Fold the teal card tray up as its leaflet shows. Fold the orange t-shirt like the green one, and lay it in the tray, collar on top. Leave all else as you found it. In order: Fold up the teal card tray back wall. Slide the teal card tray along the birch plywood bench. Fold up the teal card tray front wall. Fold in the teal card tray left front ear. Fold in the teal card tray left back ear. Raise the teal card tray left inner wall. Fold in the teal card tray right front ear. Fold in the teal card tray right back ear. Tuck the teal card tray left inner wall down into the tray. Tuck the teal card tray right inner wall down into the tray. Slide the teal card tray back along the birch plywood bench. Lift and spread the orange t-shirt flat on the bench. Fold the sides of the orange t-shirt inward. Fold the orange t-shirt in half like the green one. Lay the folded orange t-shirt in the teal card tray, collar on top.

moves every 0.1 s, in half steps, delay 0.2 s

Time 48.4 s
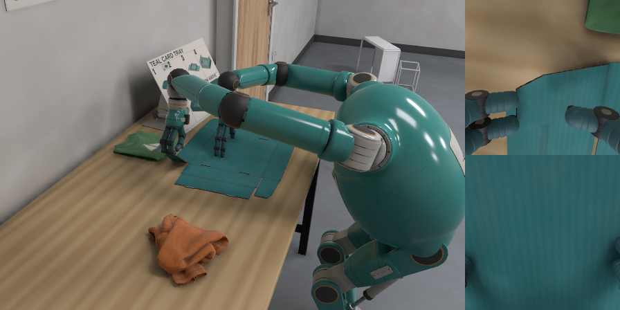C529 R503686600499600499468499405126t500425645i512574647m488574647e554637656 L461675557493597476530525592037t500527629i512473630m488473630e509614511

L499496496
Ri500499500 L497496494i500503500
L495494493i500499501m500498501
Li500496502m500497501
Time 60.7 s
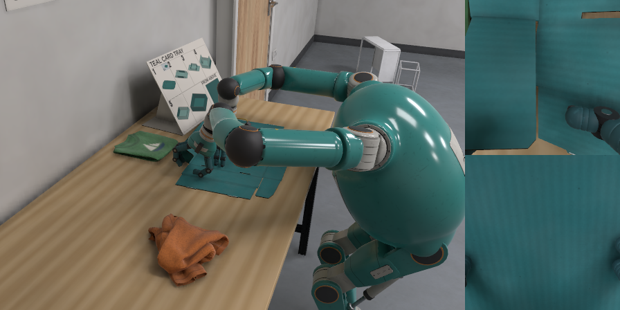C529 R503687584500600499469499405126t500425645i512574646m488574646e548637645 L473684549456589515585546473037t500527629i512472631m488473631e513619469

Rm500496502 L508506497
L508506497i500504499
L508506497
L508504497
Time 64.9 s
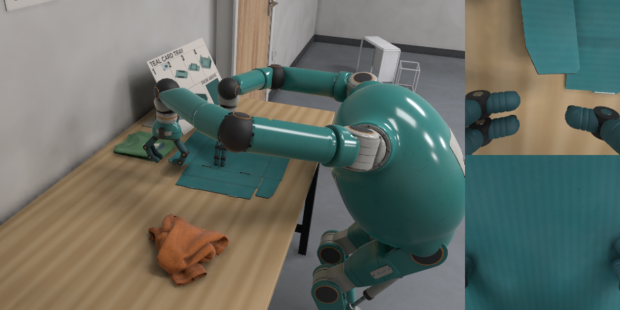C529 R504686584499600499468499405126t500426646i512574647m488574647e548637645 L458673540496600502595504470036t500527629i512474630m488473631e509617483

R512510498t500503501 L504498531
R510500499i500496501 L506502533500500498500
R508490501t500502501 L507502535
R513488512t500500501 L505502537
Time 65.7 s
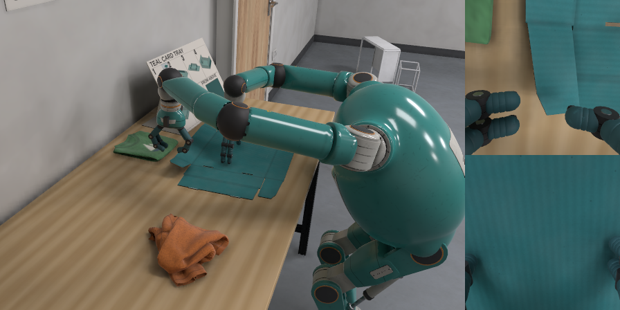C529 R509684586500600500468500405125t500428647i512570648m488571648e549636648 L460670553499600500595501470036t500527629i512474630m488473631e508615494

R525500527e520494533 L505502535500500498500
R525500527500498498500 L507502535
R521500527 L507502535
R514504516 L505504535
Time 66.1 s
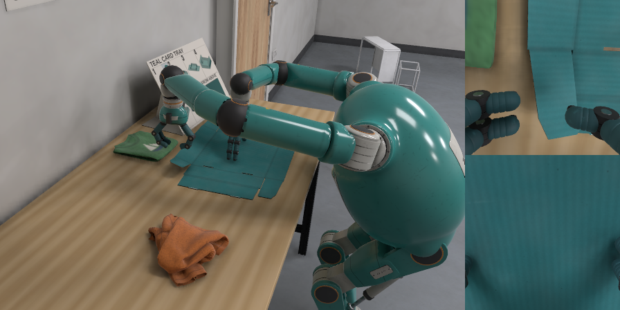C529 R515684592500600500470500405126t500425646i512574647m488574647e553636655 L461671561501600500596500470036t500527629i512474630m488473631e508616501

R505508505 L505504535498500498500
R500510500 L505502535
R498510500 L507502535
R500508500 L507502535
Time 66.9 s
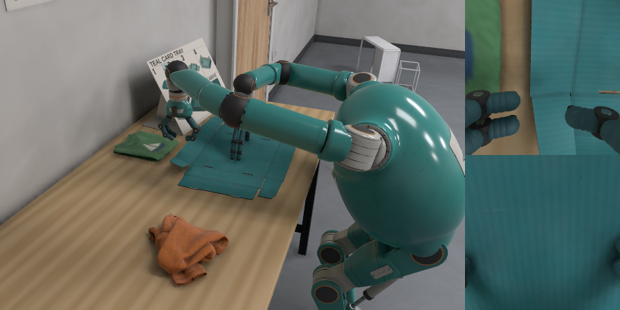C529 R517686595500600499470499405126t500425645i512575647m488575646e556637659 L465672576503600500595497470036t500527629i512474630m488473631e509617517

R500520500 L500526502
L500524502
Rt500502501 L500526502498500498500
Ri500498501 L500526502
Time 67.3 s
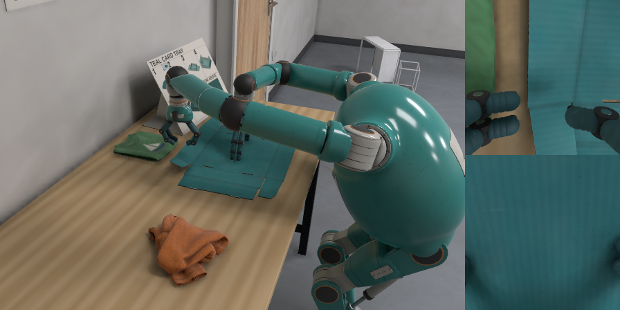C529 R517687595499600499470499405126t500423645i512575646m488574646e556637659 L465677577503600500595497470036t500527629i512474630m488473631e509620518

Rm500498501 L499526504
Rt500503501 L499524504
L500524502500500498500
L502526502
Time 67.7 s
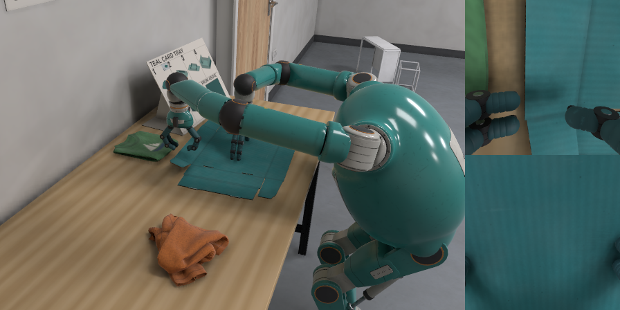C529 R517686595499600499470499405126t500423645i512574646m488574646e556637659 L466683577505600499595495470036t500527629i512474630m488473631e509623519

Rt500504502 L500524502
L500514502
hold
L498502500
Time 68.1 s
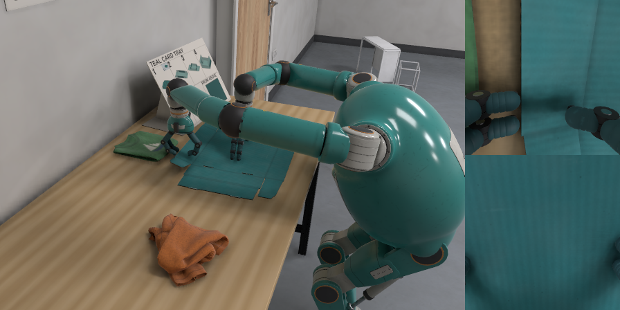C529 R517687595499600499470499405126t500424645i512575646m488574646e556637659 L466687577505600499595495470036t500527629i512474630m488473631e508625519

Rt500504502
Ri500497501 L496502499498500498500
Rt500505502 L495504493499500496500
Rm500497502 L496506485499498494500
L492508481499498494500
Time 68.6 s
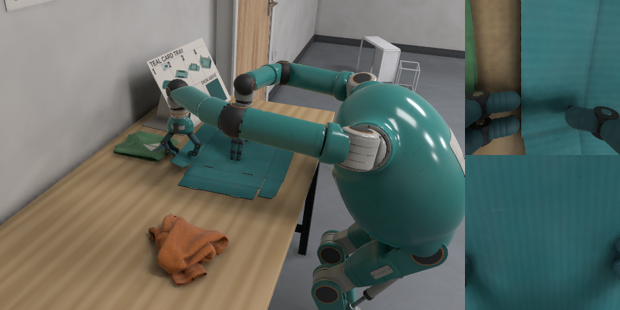C529 R517686595499600499470499405126t500424645i512575646m488575646e556637659 L466688577506600499595494471036t500527629i512474630m488473631e509626520

L492508481499498494500
Ri500497502 L496508487
Rt500505502 L497506490
L499506494
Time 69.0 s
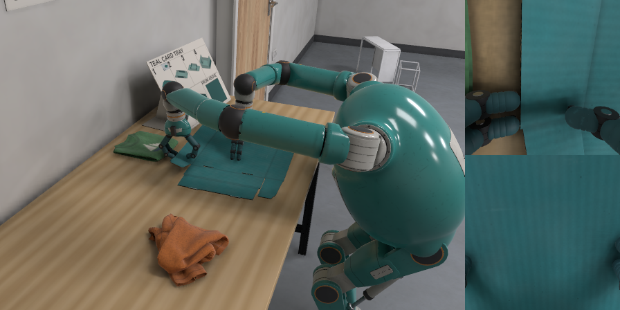C529 R517686595499600499470499405126t500424645i512574646m488575647e556637659 L465689574510599498595490472036t500527629i512474630m488473631e508627519

L499506494
Rm500496501 L501504496
L503502496i500500501
Rt500506502 L504500499
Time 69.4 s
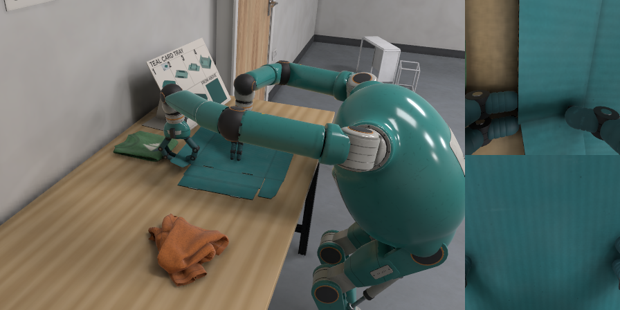C529 R517686595499600499470499405126t500424645i512574647m488575647e556637659 L465690572511599498595489472036t500527629i512474630m488473631e508628517

Ri500496501 L504500499
L502496498
L502494500500500502500i500502499
L502494500
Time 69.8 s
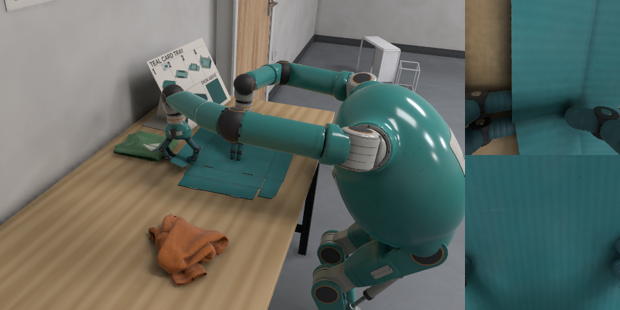C529 R517686595500600499470499405126t500424645i512574647m488574646e556637659 L466690571511599498595489472037t500527629i512472632m488473631e507627516

L502496498500500502500
L504494499502500502500i500502498
Rt500507503 L504494499501500504500i500503498
L504494499501500504500
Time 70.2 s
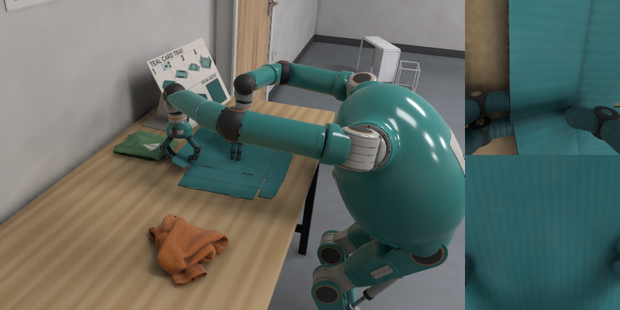C529 R517686595499600499470499405126t500424645i512574646m488574646e556637659 L467689571509600497596490472037t500527629i512472632m488473631e507626514

L504494499501500504500i500504498
L506492499501502506500
L508492497503504506500i500505498e499484476
L509492495503506506500e499480478
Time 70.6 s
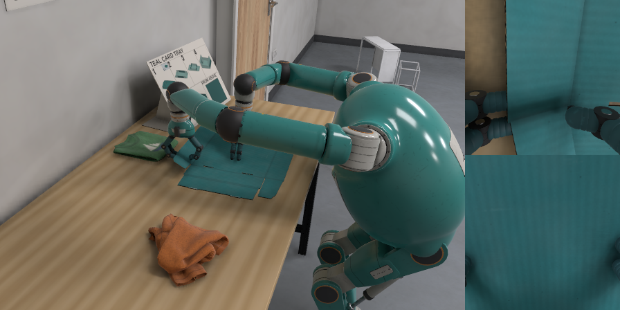C529 R517686595499600499470499405126t500424645i512574646m488574646e556637659 L468687571506600499596494472038t500527629i512471631m488473631e507625511

Rt500507503m500495502 L511492495501506506500i500506498m500501500e501486476
L510492497501506506500i500507497e499488478
Rt500508503i500495502 L510492497503508506500i500508497e499490480
L511492495503510506500
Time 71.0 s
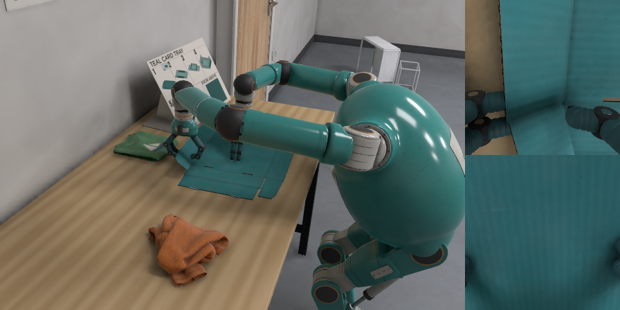C529 R517686595500600499470499404126t500424645i512574646m488574646e556637659 L469686570501600500595499469039t500527629i512470631m488473631e507622506

L511494495501512506500i500509496
R500520502 L511494495501514506500i500510496m500501499
L511496495501514506500
L511498495501514508500i500510497
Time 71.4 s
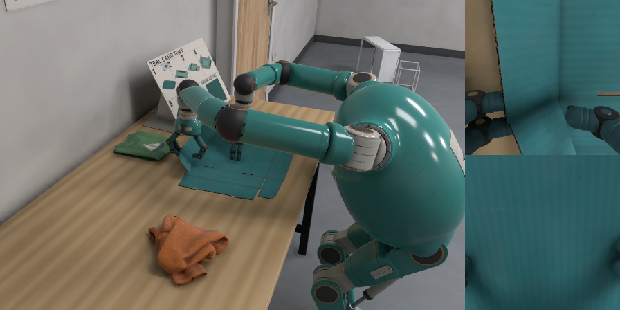C529 R517686595500600499471499404126t500425646i512574646m488574646e556637659 L471684569496600501593504463038t500527629i512470631m488473631e507620502

L511498495501516506500i500511497
Rt500508502 L511498493499518506500m500499501
Rm500494502 L511498493499518506500
L511500493499518504500i500510497
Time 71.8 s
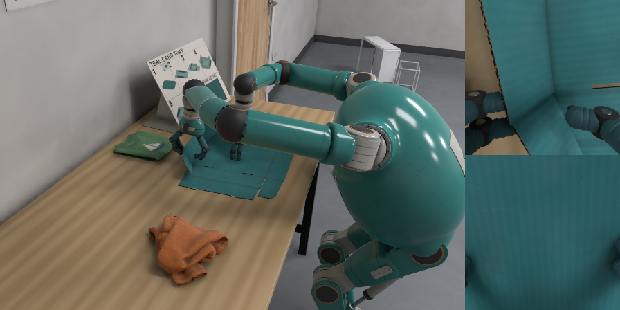C529 R517686595500600499471499404126t500425646i512575646m488575646e556637659 L472683568491600503588509454037t500527629i512472630m488474630e507618498

Ri500494503 L509500493497518504500
Rt500508503 L507502495498512502500
hold
Rm500494503 L502504498500502500500
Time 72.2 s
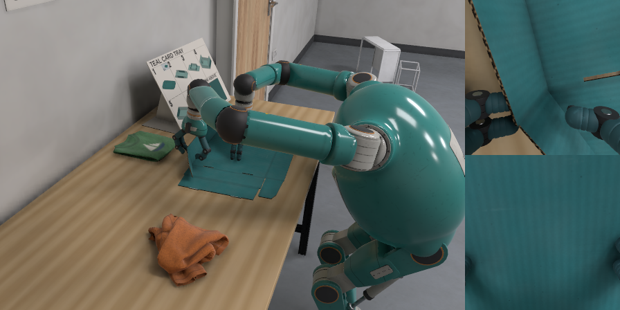C529 R517686595500600499471499404126t500425645i512575646m488575646e556637659 L474682567487599504581513443036t500527630i512474630m488473631e507618495

Rm500493503
Ri500493502
Rt500508504 L503506496498504500500i500507498m500501500
L501506494498514500500
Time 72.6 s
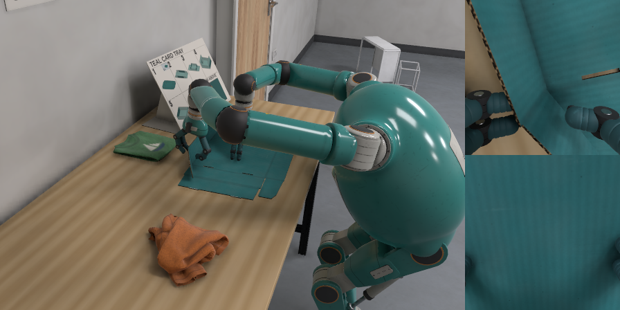C529 R517686595500600499471499404126t500425645i512575647m488575646e556637659 L474681567487599504580513441036t500527629i512475630m488473631e507617495

L501504492496526501500
L501504492496532503500
L501506492496532503500i500504499
L499506492496530503500t500497499i500503499m500502499
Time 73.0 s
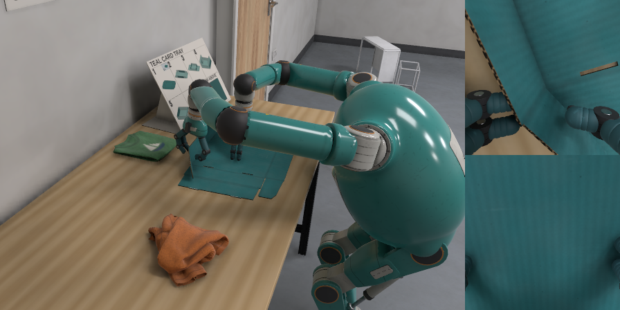C529 R517686595500600499471499404126t500425646i512574646m488574647e556637659 L474681566486599505574513434036t500527630i512475630m488474631e507618494

L497506494496526501500t500495498i500505499m500505498
L497506496496524501500t500490496i500509497m500508497
L496506497496524503500t500491496i500511496m500508497
L498506498496520503500t500488495i500515494m500510496
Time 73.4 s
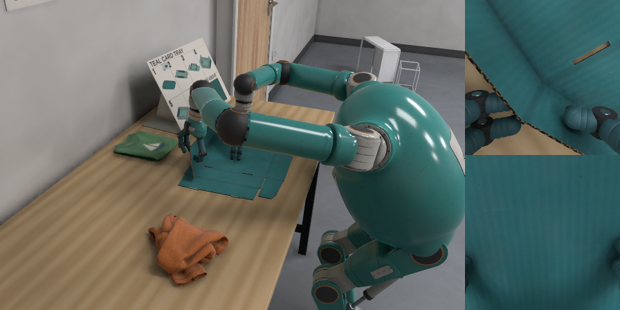C529 R517686595500600499471499404126t500425646i512574646m488574647e556637659 L474681566485599505558513419033t500525629i512473631m488476630e507618492

Rt500508502 L498506498498514502500t500490495i500516493m500509496
L498506498498512502500t500493497
L499504496498512502500t500494499i500516495m500505499
L503504496499510504500t500498502i500512498m500502502
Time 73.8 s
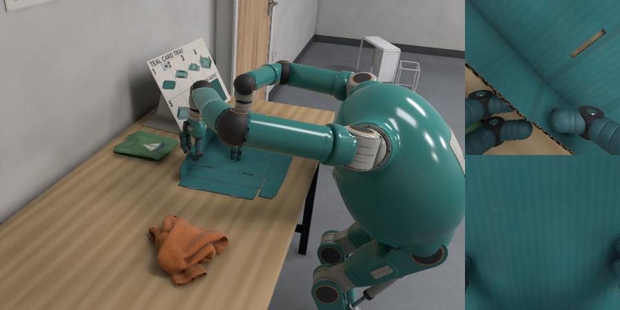C529 R517686595500600499471499404126t500425646i512574646m488574647e556637659 L473681566483598506546513412014t500514624i512477629m488486626e507618492

L504504497499506506500t500501503i500509499m500499503
Rt500508503 L504506497499504506500t500503503i500507499m500498503
L504508497501504506500t500504503i500506499m500497503
Ri500493503 Lt500504502i500505499m500497502
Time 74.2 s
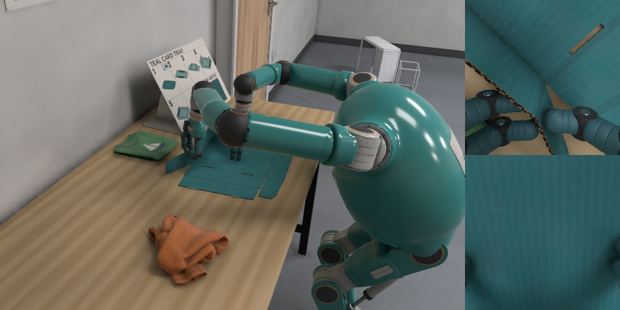C529 R517686595499600499471499404126t500425645i512574646m488574647e556637659 L473681566480598507540514410008t500510625i512481630m488490627e507618491

Lt500503502i500504499m500497502
L501508496t500503501m500497501
Rm500493503 Li500503500
hold
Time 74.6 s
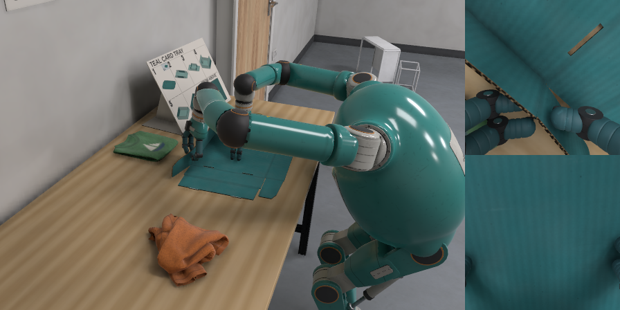C529 R517686595499600499471499404126t500425645i512574647m488574647e556637659 L474681566477597508539516409014t500515628i512481631m488487629e508618490

Lt500501501m500498501
hold
Rm500492502
Rt500508504 Lt500501500
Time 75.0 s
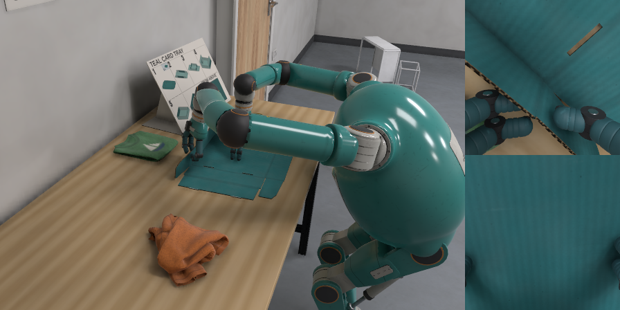C529 R517686595499600499471499404126t500425645i512574647m488574647e556637659 L474681566477597508539516409017t500517629i512480631m488485630e508618490

Li500503499
Rm500493502 L502508498498500502500
Ri500494502 L504508499
Rt500508503 L504506499499500504500e503492494
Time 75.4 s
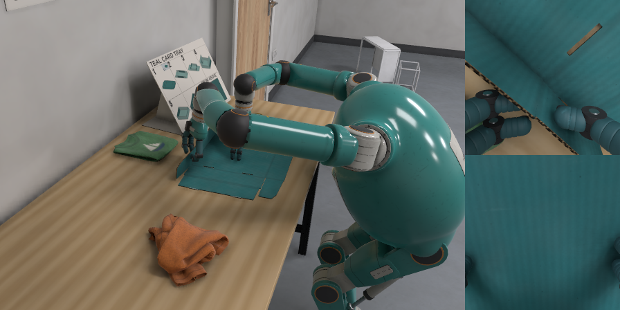C529 R517686595500600499471499404126t500425646i512574647m488573647e556637659 L474681565477597508539516409019t500518629i512480631m488484631e508618490

L506506501501502504500
L506508499501502504500
Rt500508502 L506508499501502504500
Rm500494503 L508508499499502506500
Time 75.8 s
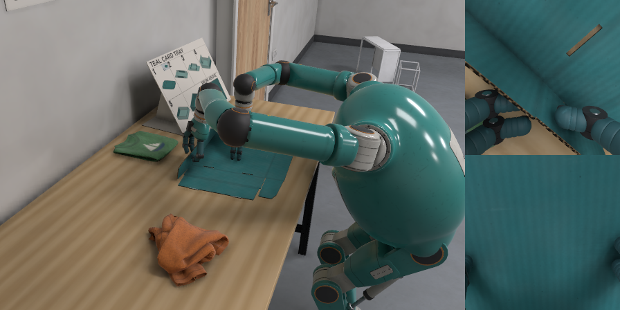C529 R517686595500600499471499404126t500425646i512574647m488574646e556637659 L474681565474596508538518409019t500518629i512480631m488484631e508616489

L510508499499500506500
L508508499501500506500
Rt500507503 L508508499501502506500
L508508499501502506500
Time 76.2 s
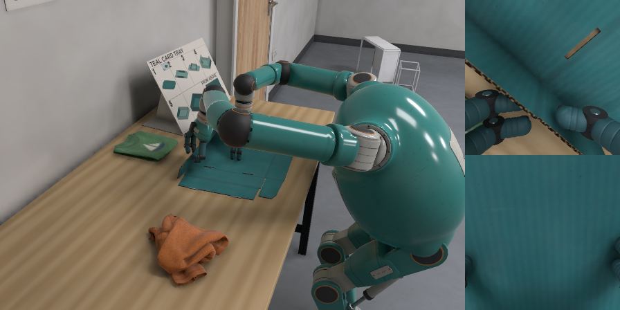C529 R517686595500600499471499404126t500425645i512574647m488574647e556637659 L475681565470595509537521410019t500519629i512480631m488484631e508616487

L510508499501500506500
L508508499
hold
hold
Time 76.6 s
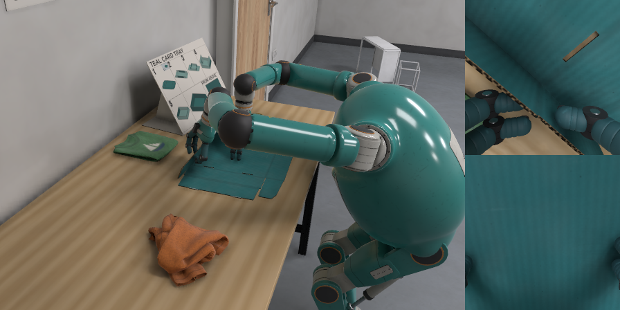C529 R517686595499600499471499404126t500425646i512574647m488574647e556637659 L476682565465593511536525410020t500519629i512480631m488484631e509616486

L498506502497500494500
Ri500494502m500494502 L494504503497500490500
L492504503497500490500
Rt500507502 L492504503497498490500
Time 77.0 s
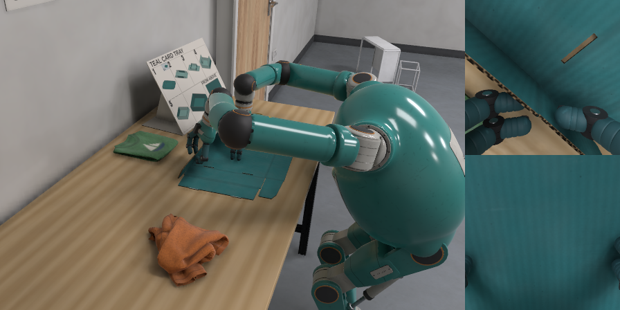C529 R517686595499600499471499404126t500425646i512574647m488574647e556637659 L477682565466593511537524410020t500519629i512480631m488484631e509616486

L490504503496498487500
L490504503496498487500
L494504501497492490500t500501500i500501500m500498500
L496504499499488492500t500503500i500499500m500496500
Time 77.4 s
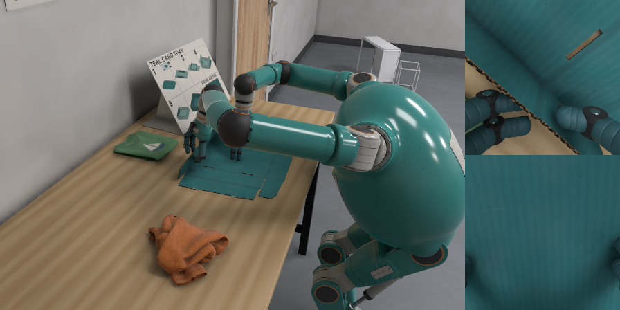C529 R517686595499600499471499404126t500425645i512574646m488574647e556637659 L475681565473596509540519410019t500519629i512481631m488484631e508617489

L496504499501486492500t500506500i500496500m500493500
L496504499501486490500t500504501i500498500m500496500
Rt500507503 L498506500499486490500t500506500i500495499m500494500
L498506502499486490500t500503500i500497499m500497500
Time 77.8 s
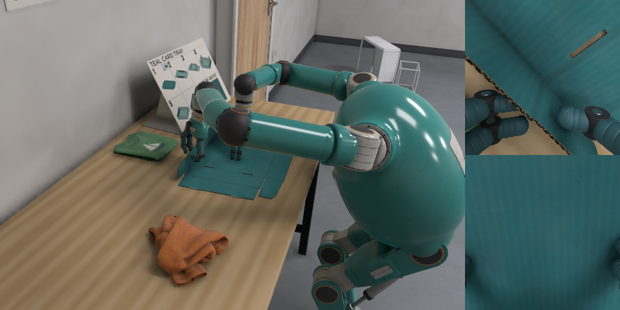C529 R517686595499600499471499404126t500425645i512574646m488574647e556637659 L474681565479598506548516414025t500521629i512479631m488480631e508617491

L498504502501486490500t500505500i500494499m500495500
L496502501501486492500i500495499
hold
hold
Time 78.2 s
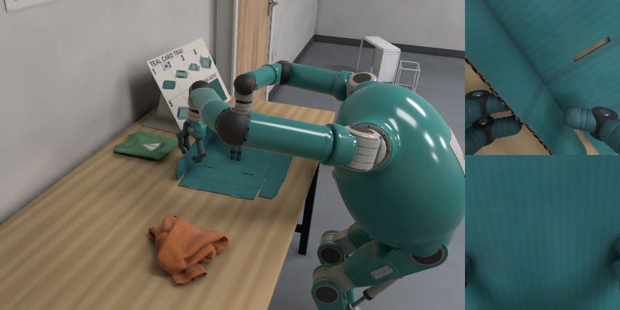C529 R517686595499600499471499404126t500425645i512574647m488574647e556637659 L473682565486599505558512420035t500526629i512473631m488475631e507618493

hold
Li500502499
hold
Li500503500
Lt500499500i500500499m500501500
L498502502500510502500t500494498i500504499m500505498
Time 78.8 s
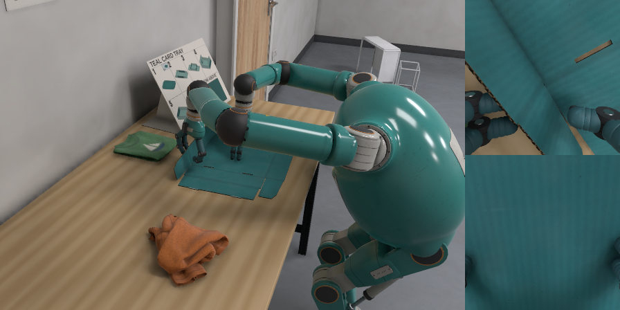C529 R517686595499600499471499404126t500425645i512574647m488574647e556637659 L473682565487599504561511422041t500529630i512469630m488473631e507618493

L498502502497520504500t500489495i500509497m500509496
L498500502497524506500t500484493i500514495m500513494
Rm500495502 L498500502497524506500t500487494i500513495m500511495
L498500502497520504500t500492497m500507497
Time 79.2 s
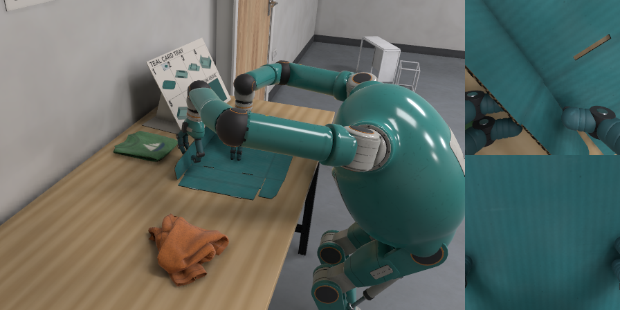C529 R517686595499600499471499404126t500425645i512574647m488574647e556637659 L473682566485599505554512416029t500522627i512472630m488478628e507618493

L500502500499514504500t500498500i500507497m500502500
L500502500499510506500t500498500i500508497m500502500
L500500500499508506500t500501501i500505498m500499501
L500502500500506502500t500496501i500510499m500505501
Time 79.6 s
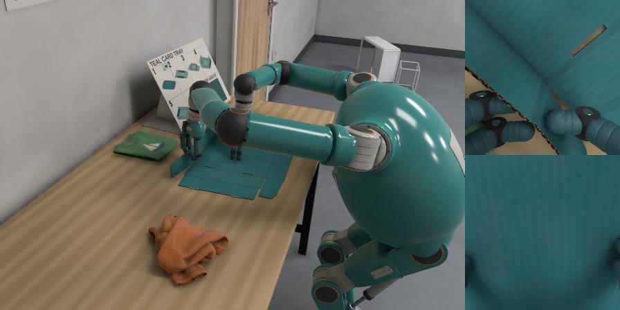C529 R517686595499600499471499404126t500425645i512574646m488574647e556637659 L473682566482598506542513410013t500512623i512478628m488487625e507618493

Rt500507503 Lt500498502i500507500m500502502
L503504496501502504500t500500503i500505501m500501503
L509506495503500508500e504488484
L511506495503500510500t500502502m500498502e504490482
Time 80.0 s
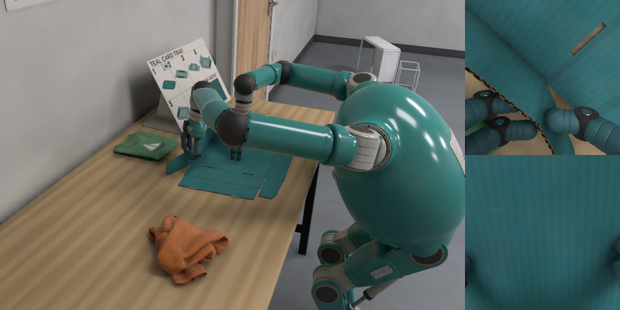C529 R517686595499600499471499404126t500425646i512574646m488574647e556637659 L473681566480598506539514409010t500511625i512479629m488489627e507618492

L511506495502500512500i500503499
L511508493502500512500t500502501i500502500m500498501
L513508494502502512500m500498501
L513508496503502510500t500502501i500502500
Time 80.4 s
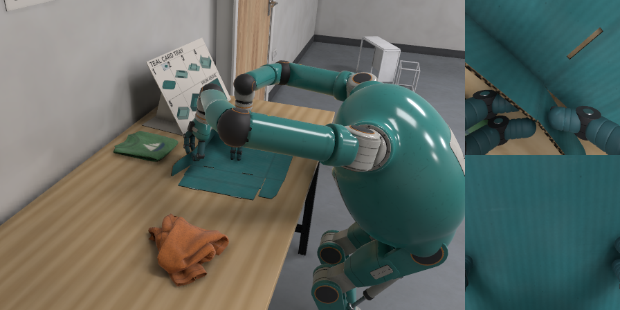C529 R517686595500600499471499404126t500425646i512574646m488574647e556637659 L475681566472596509538519410013t500513627i512479630m488487629e508616489

Rt500506502 L511510495503500508500i500502500
L510510497501500508500t500502501m500499501
L512510498501502508500
Ri500495503 L512512498501502508500
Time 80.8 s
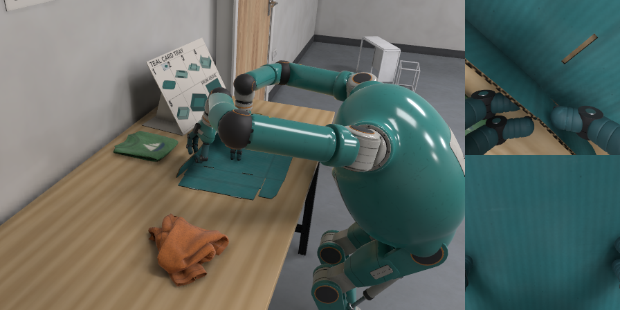C529 R517686595499600499471499404126t500425646i512574646m488574647e556637659 L477682565465593511536525410016t500515628i512478631m488486630e509616486

L510512497501500508500m500499500
hold
Ri500494502
hold
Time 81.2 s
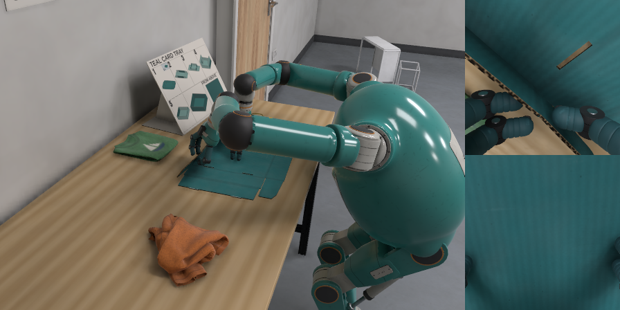C529 R517686595499600499471499404126t500425646i512574647m488574647e556637659 L479683564458590513534528411018t500516629i512477631m488485630e509616484

hold
L496504499499502496500
L492502501497502490500
L488500502496500487500
Ri500494502 L487500504496500487500
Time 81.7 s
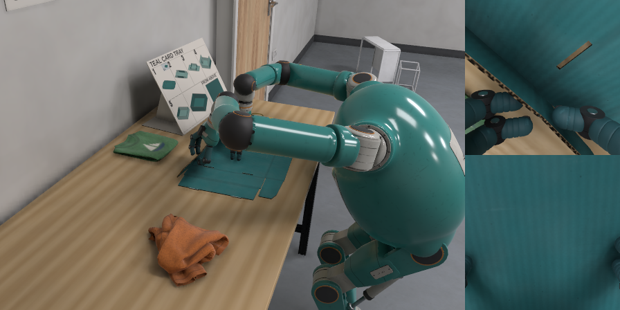C529 R517686595500600499471499404126t500425646i512574647m488574647e556637659 L478682564460591513534528410018t500517629i512477631m488485630e509616484

L487500504496498487500
L488502502496496487500
L486500502496496487500
L486500502498496486500
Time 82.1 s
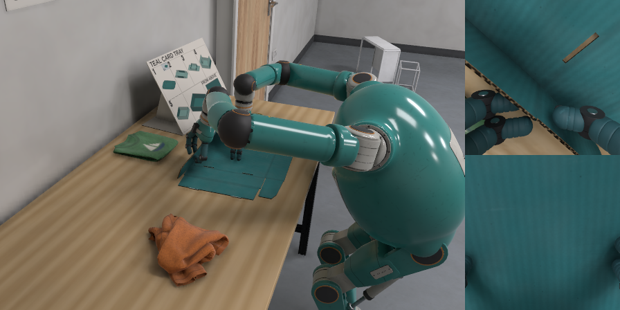C529 R517686595500600499471499404126t500425646i512574647m488574647e556637659 L476682565469595510538522410018t500517629i512478631m488485630e508616487

Ri500494502 L490502501500492488500t500502501i500502500m500498501
L496502501499488490500t500504501i500501500m500495501
L496502499499486492500t500508500i500498499m500492500
L496502499501486492500t500505500i500500499m500495500
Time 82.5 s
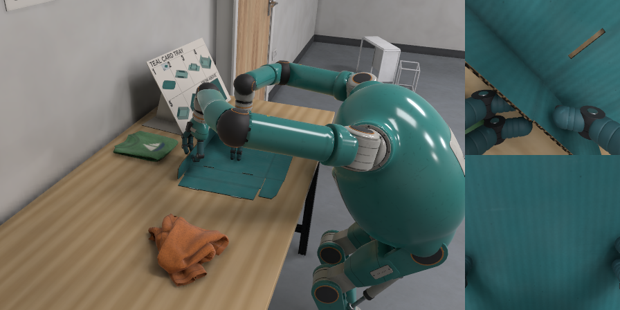C529 R517686595499600499471499404126t500425646i512574647m488574647e556637659 L474682565478597507544517412019t500517629i512478631m488484631e508617490

Rt500507503 L496502499501486492500t500507500i500497500m500493500
L496502501501486492500t500503500i500499500m500497500
L494502501501486492500t500505500i500496499m500495500
L496498499501486492500t500503500i500498499
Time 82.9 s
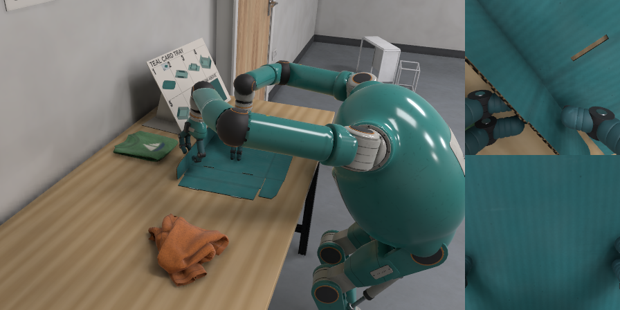C529 R517686595499600499471499404126t500425646i512574647m488574647e556637659 L474682565483598505555514417032t500525629i512475631m488477631e507618492

L498486502501484492500i500498499
Rt500506502 L498472502501484494500e503482508
L499466504501486494500i500501499e505476509
L499466504499486496500i500502499e505480511
